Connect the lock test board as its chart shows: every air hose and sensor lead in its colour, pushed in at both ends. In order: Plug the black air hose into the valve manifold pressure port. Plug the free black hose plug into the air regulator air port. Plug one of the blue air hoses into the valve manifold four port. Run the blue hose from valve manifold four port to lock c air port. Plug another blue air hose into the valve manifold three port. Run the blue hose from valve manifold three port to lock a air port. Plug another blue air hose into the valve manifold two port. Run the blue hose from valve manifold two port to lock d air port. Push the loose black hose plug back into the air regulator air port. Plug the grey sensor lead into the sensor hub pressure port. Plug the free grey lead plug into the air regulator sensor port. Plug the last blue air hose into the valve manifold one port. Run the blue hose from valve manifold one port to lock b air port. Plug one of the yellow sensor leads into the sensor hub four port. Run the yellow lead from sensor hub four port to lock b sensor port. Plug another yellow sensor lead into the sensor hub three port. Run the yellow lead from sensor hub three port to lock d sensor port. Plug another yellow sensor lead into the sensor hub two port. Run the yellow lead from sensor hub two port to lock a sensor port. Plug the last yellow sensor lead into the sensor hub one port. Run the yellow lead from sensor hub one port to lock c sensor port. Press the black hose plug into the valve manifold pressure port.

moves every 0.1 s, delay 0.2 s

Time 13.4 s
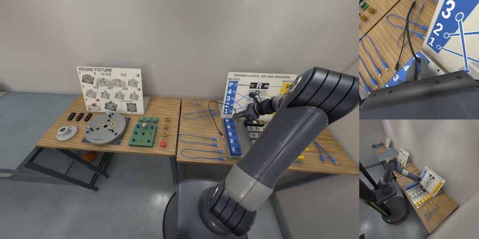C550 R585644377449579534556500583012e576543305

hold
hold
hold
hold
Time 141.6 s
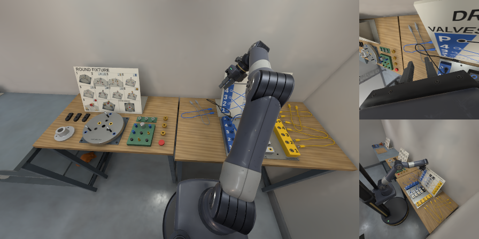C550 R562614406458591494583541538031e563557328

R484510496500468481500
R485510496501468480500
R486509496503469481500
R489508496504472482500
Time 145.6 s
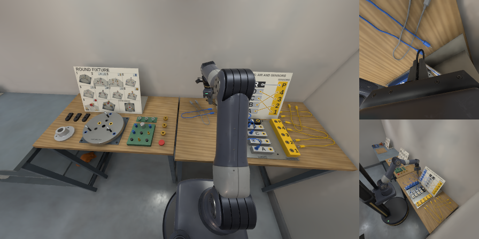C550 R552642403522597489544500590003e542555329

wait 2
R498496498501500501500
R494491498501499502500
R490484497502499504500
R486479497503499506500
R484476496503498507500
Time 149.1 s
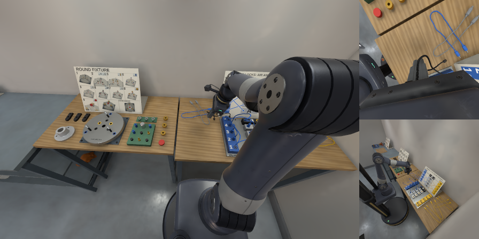C550 R541629360475597505519500598003e546528286

R503523484499496493500
R505524485499496492500
R506524487499495491500
R506524488499495491500
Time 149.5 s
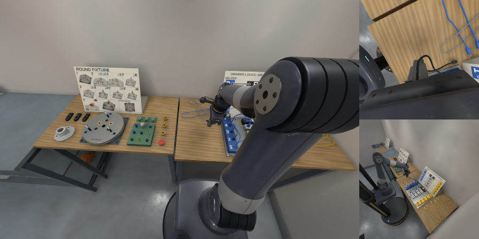C550 R542641353488599501511500599003e545528287

R507523489500496491500
R507524489500496491500
R507522489499496492500
R505517491499497494500
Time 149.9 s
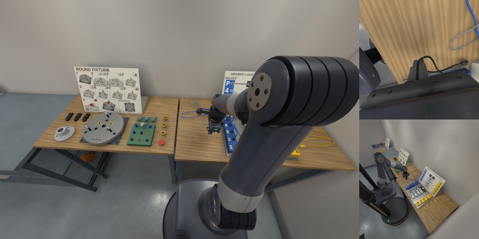C550 R545652348502600500505499600003e544530292

R504511495500498496500
R502505497
hold
hold
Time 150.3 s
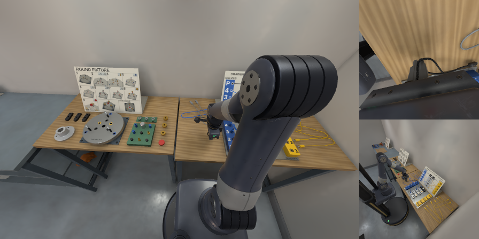C550 R547658345509600500501500600003e543531295

hold
hold
hold
R501500500
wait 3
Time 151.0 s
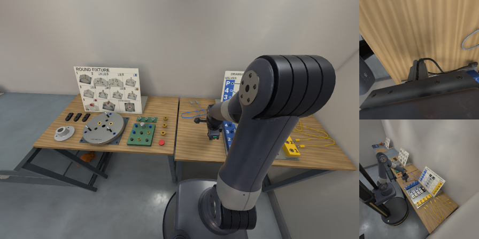C550 R547658345509600500501500600003e543531295

R500500499500500500513
hold
R500500500
hold
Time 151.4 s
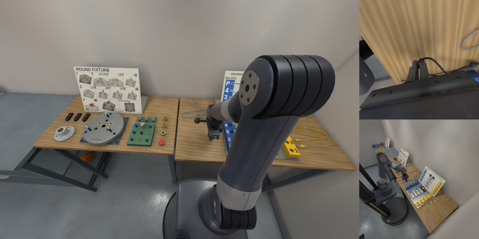C550 R547658345509600500501500600016e543531295

R500497500
R500491499
R501483499
R501475500
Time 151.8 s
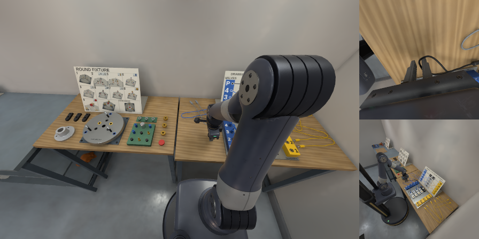C550 R547656345509600500501500600016e543531294

R500472500500498498500
R500474501500494497500
R500478502500489496500
R500481503500486494500
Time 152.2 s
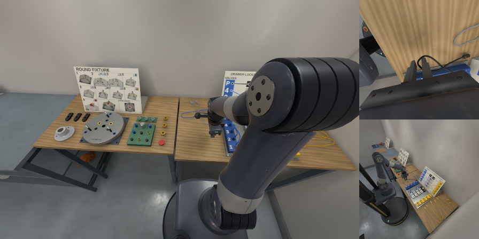C550 R547645346511599501497500600016e542528285

R500483503501485493500
R500483503502484493500
R500484503502484493500
R500485503502485494500
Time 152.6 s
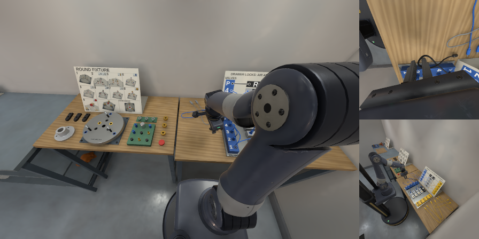C550 R547637347520598506475499597016e541526278

R500487503501487495500
R500490502501490496500
R500493501501494498500
R500497500
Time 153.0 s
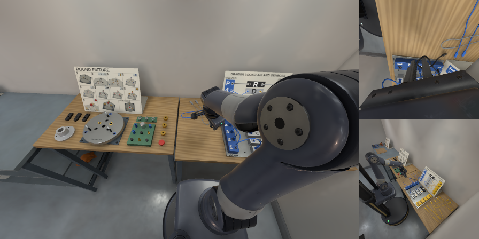C550 R546632349526596512456500590016e541525274

hold
hold
hold
hold
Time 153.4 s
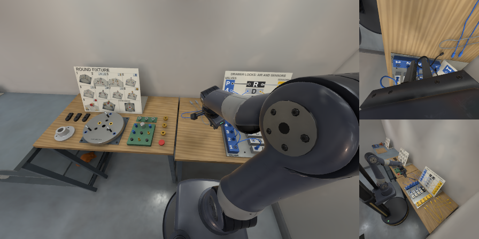C550 R546631349526596513455500589016e541525273

R501496504499497500514
R502492510497494501500
R505487520495489503500
R507485529493484504500
R510488533492481504500
R512493535493480505500
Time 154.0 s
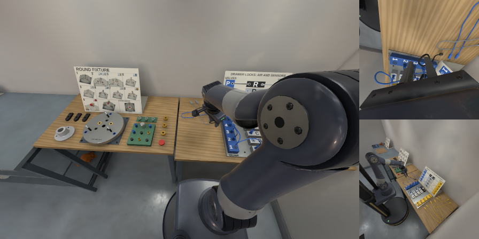C550 R548627355522597511443503582030e542526278

R513500534495480506500
R513507531496481505500
R513516527497483504500
R512523523498485504500
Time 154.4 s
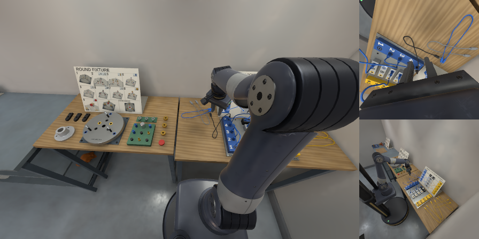C550 R552625370511599506421505562030e544530292

R511528519499487504500
R509529514500490503500
R506523509500493502500
R504514505500496501500
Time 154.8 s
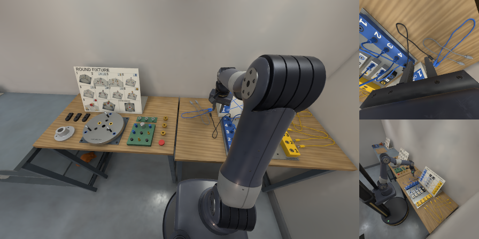C550 R557636380504600505410502543030e548536305

R502506502501498501500
R500502500
hold
hold
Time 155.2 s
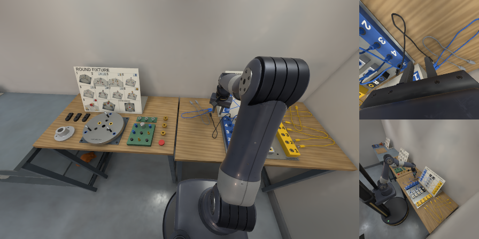C550 R558642382502600505407500538030e549538308

hold
R500500501502499499500
R499501503504498498500
R498503506509497497500
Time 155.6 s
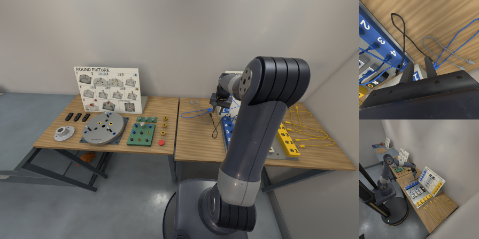C550 R558642382502600506407500537030e549537308

R497505508512496495500
R496505511515495494500
R495505513516494495500
R495505512515494496500
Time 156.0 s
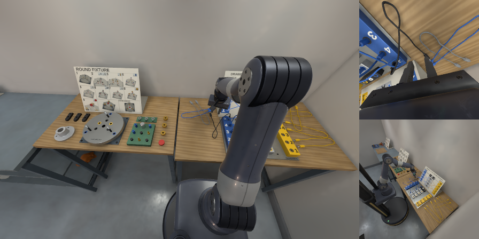C550 R557644386508597523405500532030e547536305

R496505510513495496500
R498503506509496497500
R499502503506498499500
R500501501
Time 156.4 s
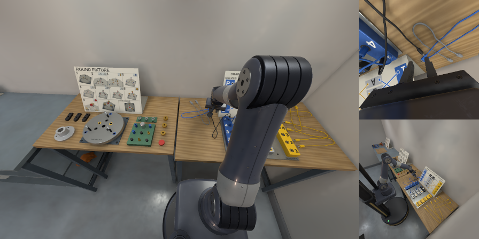C550 R555646391511590541403500525030e546535304

hold
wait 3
R501504501502500499500
R501510504504501499500
R501517507506502498500
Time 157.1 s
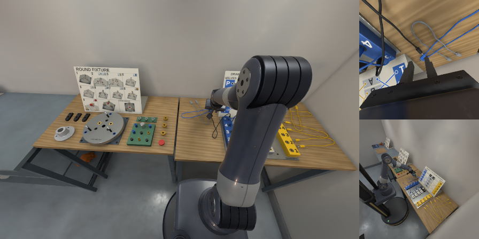C550 R555647392511589545403500525030e546536305

R502522509507502498500
R502523509507501498500
R502522508506501499500
R500518505
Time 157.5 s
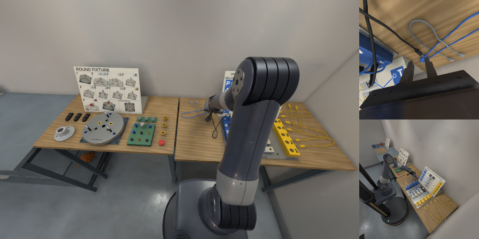C550 R556655395515584552404500527030e545540312

R501514502
R501509501
R501506501
hold
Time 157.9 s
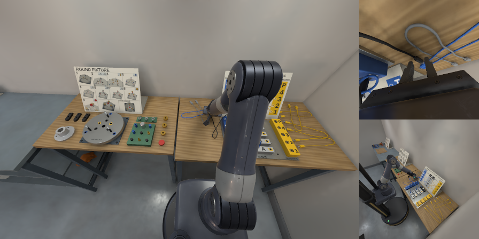C550 R556663397516582555404500528030e546544318

hold
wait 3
R501500501500500500470
hold
R501500501
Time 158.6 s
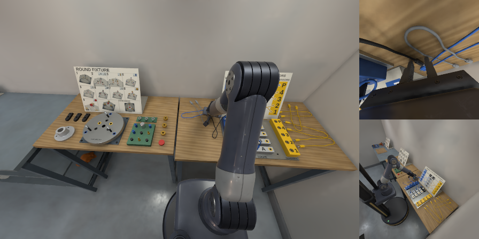C550 R556664397516582555404500528030e546545319

hold
hold
hold
hold
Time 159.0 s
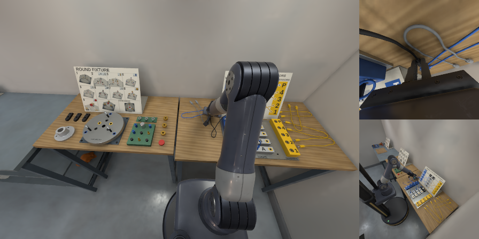C550 R556664398516582555404500528012e546545319

R500495499
R500489499
R501479499501501500500
R502471499500502500500
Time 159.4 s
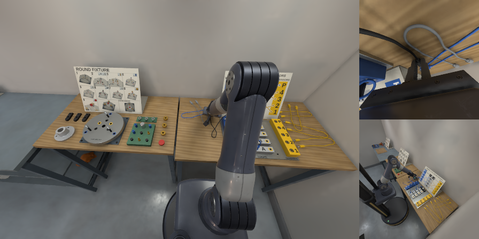C550 R556662398516582555404500528012e546544317

R504462498499504500500
R505455498499506500500
R507449497499508500500
R508446497498510501500
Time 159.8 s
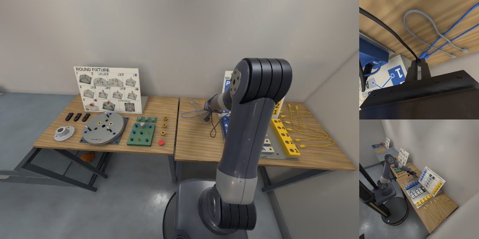C550 R557649398518582554405500532012e545537307

R511446496496512502500
R514446495495513502500
R517448494494514503500
R519452493493516504500
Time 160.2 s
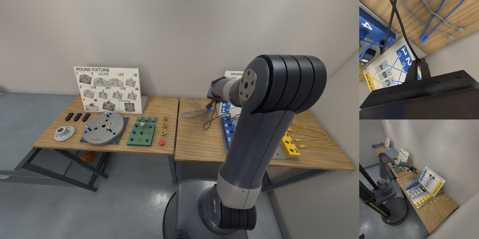C550 R561626396524585547411500546012e545531295

R523461493492518506500
R526468492490519508500
R530477490489520511500
R532484488488521514500
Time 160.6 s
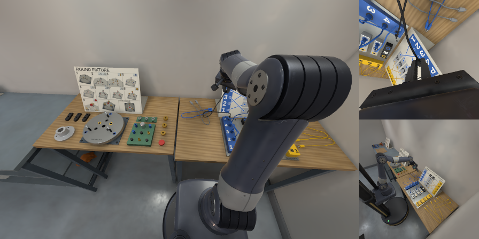C550 R569606394526591531425499566012e547531295

R533492487488521516500
R533498488489521518500
R531503488490520520500
R529507488491520521500
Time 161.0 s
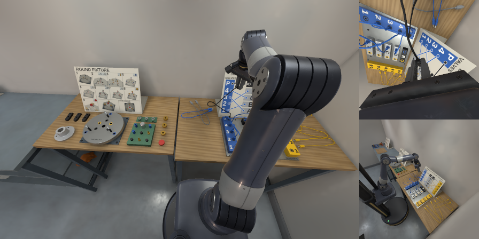C550 R583600389511599507449499586012e556536304

R527512489492518521500
R526516490494518522500
R523522491496517523500
R521526491498517524500
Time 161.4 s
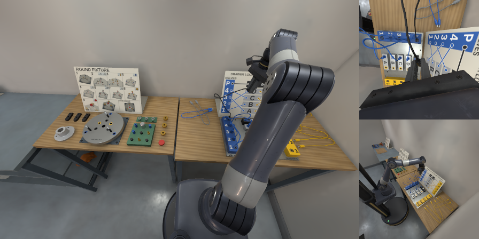C550 R595604385479598495476500597012e571546312

R519532492499517525500
R516535493500516525500
R513538494502515524500
R511539494503513521500
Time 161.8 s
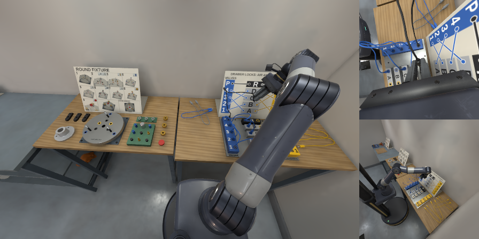C550 R604617382445583502502500600012e587557314

R507539495503511517500
R504536497502508512500
R501530498501504506500
R499526498501501502500
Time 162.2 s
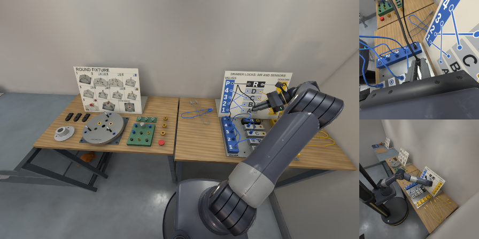C550 R609634380424563516520500598012e598567315

R498517499
R499510499
R499505499
hold
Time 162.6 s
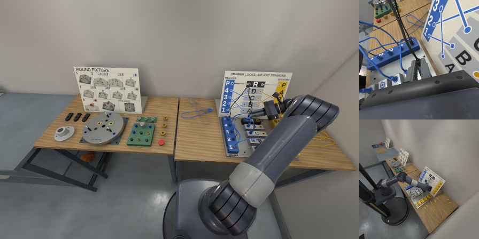C550 R609644379422560518522500597012e600571316

hold
hold
hold
hold
hold
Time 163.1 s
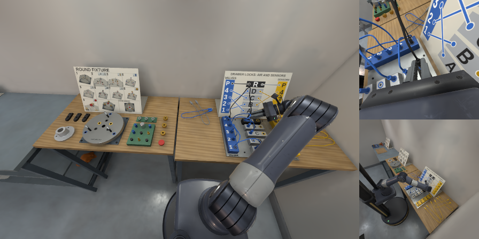C550 R609645379422560518522500597012e600571316

R499498499
R498498499
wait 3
R500502499
R499504499500500501500
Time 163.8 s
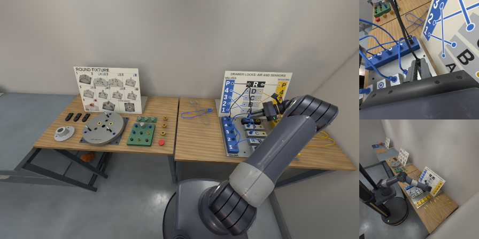C550 R608644379422560518522500597012e600570316

R499506500500500502500
R499507500
R499507499
R499506499
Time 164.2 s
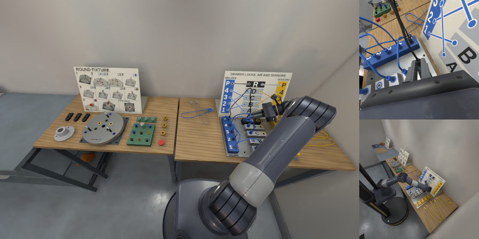C550 R608647380421559518522500597012e601573317

R499505499
R499504499
R500504499
hold
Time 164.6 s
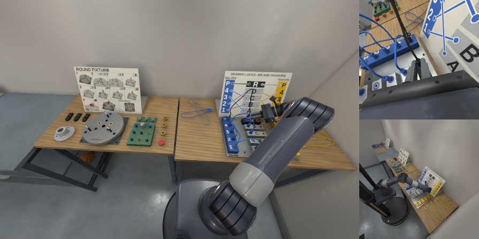C550 R608649380421559518522500597012e601574317

hold
R500506499
R500510499
R500511499
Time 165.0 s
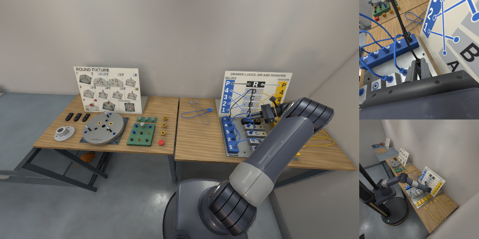C550 R608650380421559518522500597012e602574317

R500513499
R499512499
hold
R499505499
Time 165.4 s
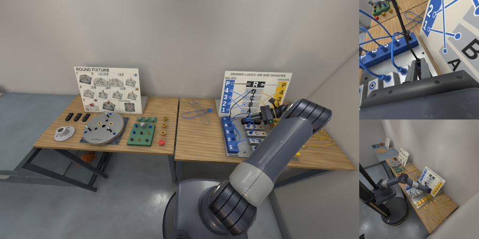C550 R608652380420557519522499597012e603576318

R499501499
hold
hold
R500501499499500499510
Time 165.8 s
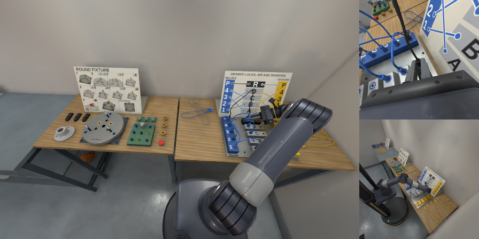C550 R608652380421558518522500597012e602575317

R500501499499500499508
R499499499500500500500
hold
R500498499
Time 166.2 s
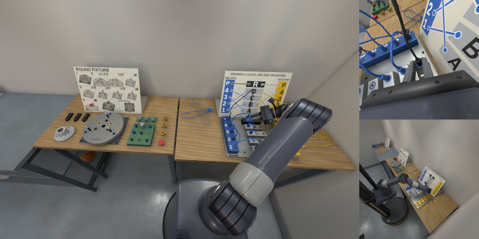C550 R608652380421559518523500597020e602575317

R503494499
R506489498
R511479496500501499500
R516470494500502499500
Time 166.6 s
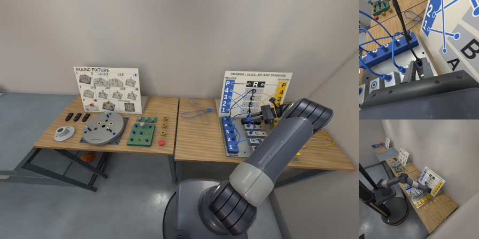C550 R609650379421559518522500597020e602575317

R520463491500505498500
R521461489499508497500
R522458487498511495500
R522458486498512494510
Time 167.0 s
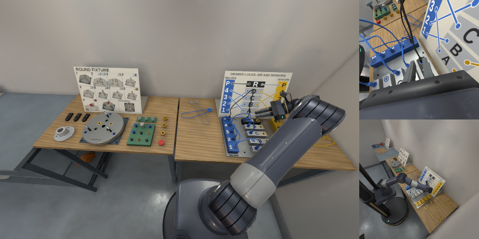C550 R618635376424561523530500596020e602568311

R518462486498513494500
R511469488498513495500
R503478490497512495500
R497483491497511495500
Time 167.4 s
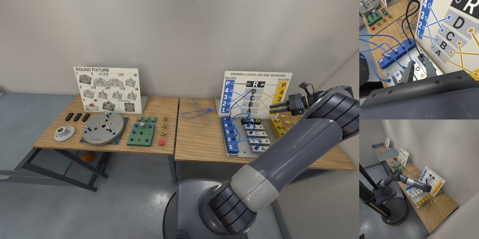C550 R626619371435568535547500588030e598556302

R493486492497511496500
R492487492497511496500
R492487492496512495500
R492487492496512495500
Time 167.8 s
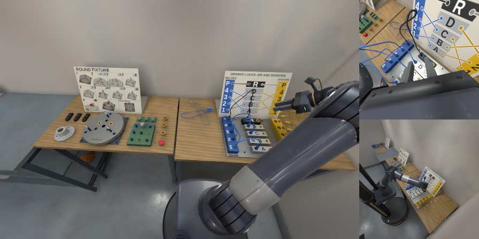C550 R624613367447574542562500579030e589545295

R491486492496513496500
R491485492496513496500
R490485491495514495500
R490484490494515495500
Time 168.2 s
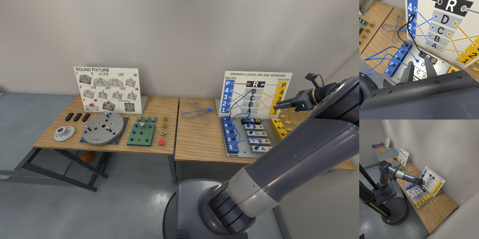C550 R620607364461580546576500565030e579536288

R490483490494516496500
R489483491493516496500
R486484493492518496500
R482487495492520497500
